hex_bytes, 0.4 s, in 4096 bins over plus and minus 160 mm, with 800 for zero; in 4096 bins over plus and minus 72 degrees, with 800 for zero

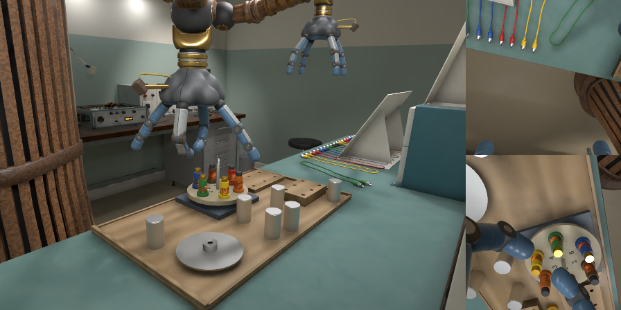R -80 177 646, 0 100 0, 23 0 97, 33, tips 0 -27 162, 136 0 165, 0 26 163, -134 0 167. L 302 -8 1147, 0 100 0, 31 0 -95, 195, tips 0 110 179, 110 0 179, 0 -110 179, -110 0 179. Camera 330, 1 26 96, 100 -3 0

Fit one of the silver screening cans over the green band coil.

81578D7AA800800800D2480080080081D8007EC8008008007BC8007D0805801804800800800000800800800800800800800800800800800800
